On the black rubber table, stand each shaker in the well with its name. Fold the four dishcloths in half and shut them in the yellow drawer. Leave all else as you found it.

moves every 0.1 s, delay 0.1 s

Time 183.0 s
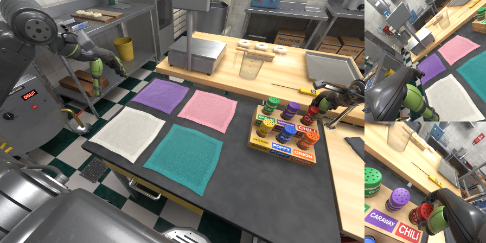C548 R632612363500600501543499590037t515519624i524571626m506570625r490543556l478541551e615556265 L445574358500600499457499410096t515512623i521394624m504394625r487393622l472396602e384565297 E525548

R501499499
hold
hold
hold
R500499498t502518497i499491498m500493498
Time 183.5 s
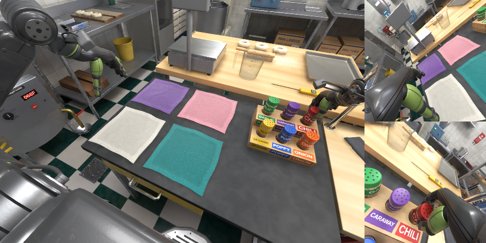C548 R632612363500600500543500590038t515518624i524571626m506571625r490543556l478541551e615556264 L445574358500600499457499410096t515512623i521394624m504394625r487393622l472396602e384565297 E525548

Rt501509499i500496499m500497499
Rt500499500i500501500m500501500
Rt500498500i500502500m500502500
Rt500496500i499504500m500504500
Rt500492500i499511500m500510500r500498502l500499501
Rt500494500i500509500r500499503l500499503
Rt500498500i500505500m500505500r500498507l501498506
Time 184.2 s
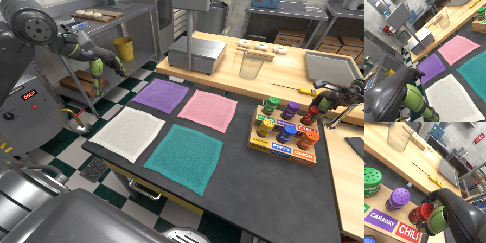C548 R632612363500600500543500590052t515512624i523580626m506579625r490542557l478541551e615556264 L445574358500600499457499410096t515512623i521394624m504394625r487393622l472396602e384565297 E525548

hold
R500495498r500499503
R500487498r500500502l500500502
R500479498r500500502l500500502
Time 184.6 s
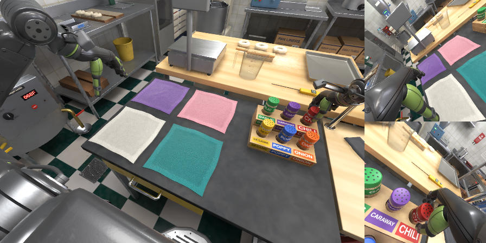C548 R632611363500600500543500590055t515512624i523582626m506581625r490540563l479539557e615555264 L445574358500600499457499410096t515512623i521394624m504394625r487393622l472396602e384565297 E525548

R500473499
R499469497r500500502l500500502
R497467495
R492474488
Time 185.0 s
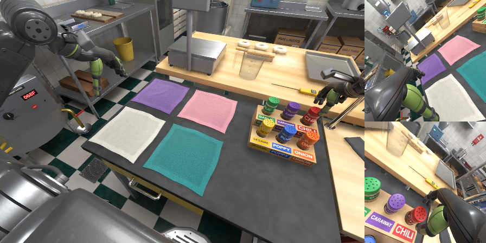C548 R632599363500600500543499590055t514512624i523582626m506581625r490540565l479539559e616549263 L445574358500600499457499410096t515512623i521394624m504394625r487393622l472396602e384565297 E525548

R484484478
R480493471
R477496468
R477497468
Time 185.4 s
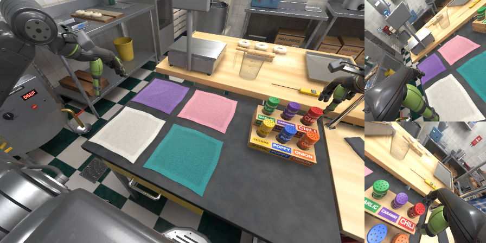C548 R624593352501600501544499590055t514512624i523582626m506581625r490540566l478539560e622546252 L445574358500600499457499410096t515512623i521394624m504394625r487393622l472396602e384565297 E525548

R477497470
R479497473
R482498476
R485498480
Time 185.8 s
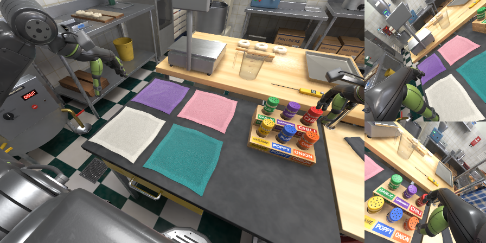C548 R616592342501600501544499590055t514512624i523582626m506581625r490540566l478539560e627545243 L445574358500600499457499410096t515512623i521394624m504394625r487393622l472396602e384565297 E525548

R487498482
R492498488
R497499494
hold
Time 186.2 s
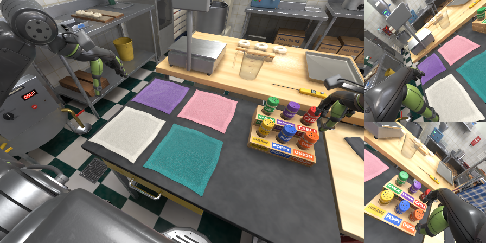C548 R611592336501600501544499590055t514512624i523582626m506581625r490540566l478539560e628545240 L445574358500600499457499410096t515512623i521394624m504394625r487393622l472396602e384565297 E525548

R500499499
hold
hold
hold
B496503500
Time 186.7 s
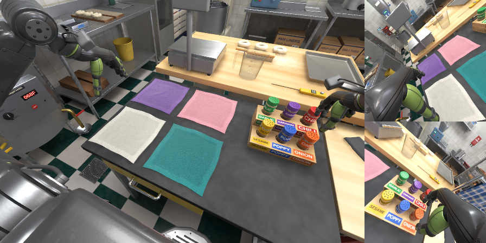C548 R611592336501600501544499590055t514512624i523582626m506581625r490540566l478539560e628545240 L445574358500600499457499410096t515512623i521394624m504394625r487393622l472396602e384565297 E525548

B490508500
B483513499
B477519499
B471524499
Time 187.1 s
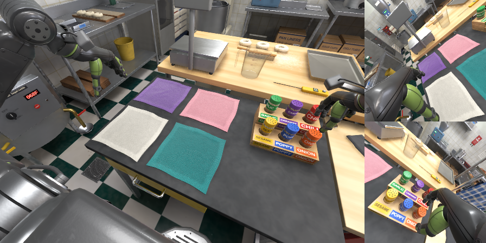C548 R610592335500600501543499590055t514512624i523582626m506581625r490540566l478539560e626544239 L445574357499600499457499410096t515512623i521394624m504394625r487393622l472396602e383566297 E525548

B465528499
B460531499
B456535499
B452538498
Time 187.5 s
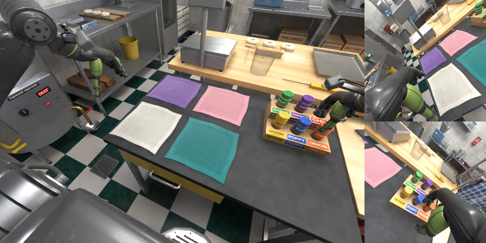C548 R610592335500600501543499590055t514512624i523582626m506581625r490540566l478539560e627544239 L445574358500600499457499410096t515512623i521394624m504394625r487393622l472396602e383566297 E525548

B449540498
B447542498
B446544498
B445544498
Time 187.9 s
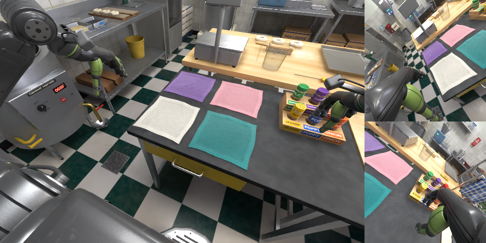C548 R611592335500600501543499590055t514512624i523582626m506581625r490540566l478539560e628545240 L445574358500600499457499410096t515512623i521394624m504394625r487393622l472396602e384565297 E525548

B445544499
B446543499
B448542498
B450540498
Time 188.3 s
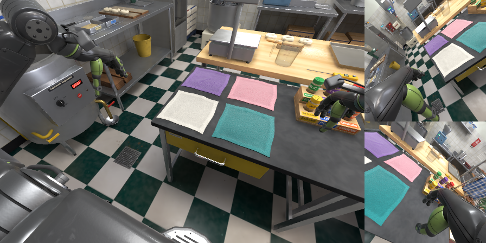C548 R611592336501600501543499590055t514512624i523582626m506581625r490540566l478539560e628545240 L446574358500600499457499410096t515512623i521394624m504394625r487393622l472396602e384565298 E525548

B453537498
B458533499
B462530499
B467526499
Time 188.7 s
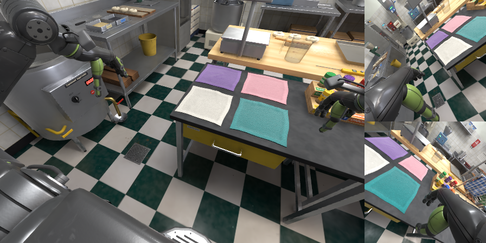C548 R611592336501600501544499590055t514512624i523582626m506581625r490540566l478539560e628545240 L446574358500600499457499410096t515512623i521394624m504394625r487393622l472396602e385565298 E525548

B473522499
B479517499
B485512499
B492506500
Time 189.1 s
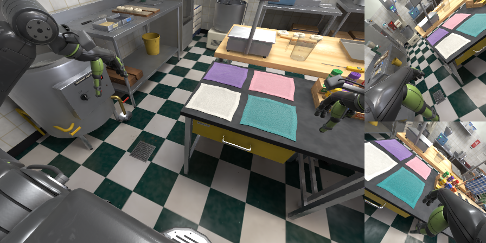C548 R611591336501600501544499590055t514512624i523582626m506581625r490540566l478539560e629545240 L446574358500600499457499410096t515512623i521394624m504394625r487393622l472396602e385565298 E525548

hold
hold
hold
hold
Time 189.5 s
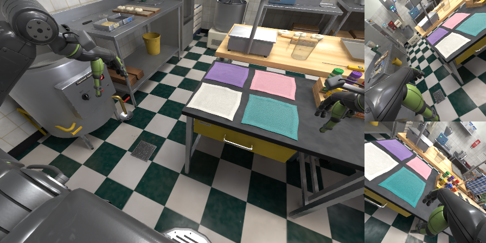C548 R611592336500600501544499590055t514512624i523582626m506581625r490540566l478539560e627545240 L446574358500600499457499410096t515512623i521394624m504394625r487393622l472396602e383565297 E525548

hold
hold
hold
hold
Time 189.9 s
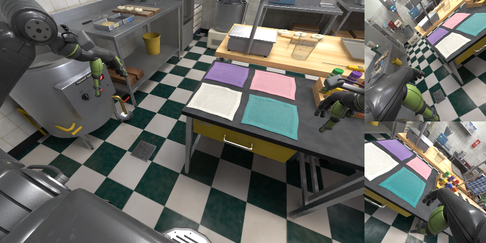C548 R611592336501600501543499590055t514512624i523582626m506581625r490540566l478539560e628545240 L445574358500600499457499410096t515512623i521394624m504394625r487393622l472396602e384565297 E525548

hold
hold
E493500
E471502
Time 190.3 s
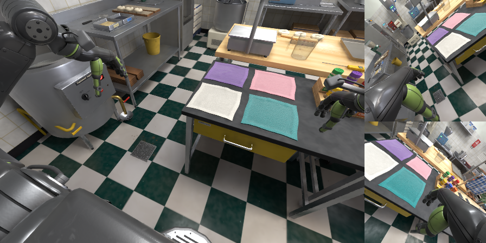C548 R610592336500600501543499590055t514512624i523582626m506581625r490540566l478539560e628545241 L445574358500600499458499409096t515512623i521394624m504394625r487393622l472396602e384565297 E525548

E441505
E417507
E412507
E431505
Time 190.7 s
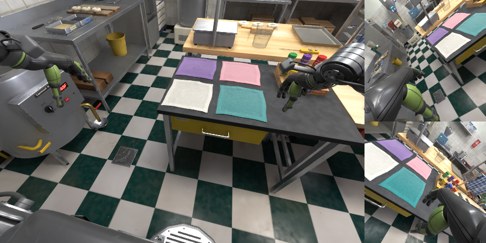C549 R576591363500600501515499599055t514512624i523582626m506581625r490540566l478539560e620544277 L412573337500600499485499401096t515512623i521394624m504394625r487393622l472396602e371565261 E508549

hold
hold
hold
hold
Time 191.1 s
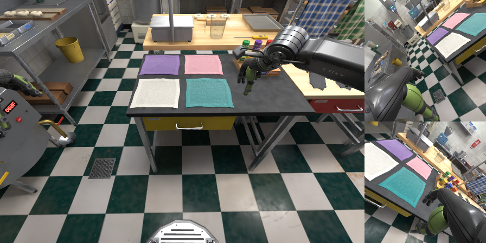C550 R558591373500600501501499600055t514512624i523582626m506581625r490540566l478539560e613544293 L398573323500600499499499400096t515512623i521394624m504394625r487393622l472396602e368565242 E500550

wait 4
R497500498500500502500
R491503496499501506500
R485507494498502510500
R479510492497503514500
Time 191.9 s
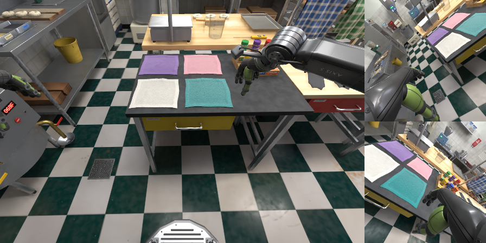C550 R554592372494600500502500600055t514512624i523582626m506581625r490540566l478539560e613546293 L398573323500600499499499400096t515512623i521394624m504394625r487393622l472396602e368565242 E500550

R472511490495504518500e499508502
R466511487493505522500e499508502
R461511483491506526500e499511502
R458509481488508529500e500514501
